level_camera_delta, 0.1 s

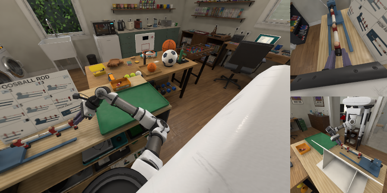R -382 465 300, -71 57 -40, -49 1 87, 20. Base. Camera 556, 0 68 73, 100 0 0

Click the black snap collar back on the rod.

R476500487501500500480 B500500500
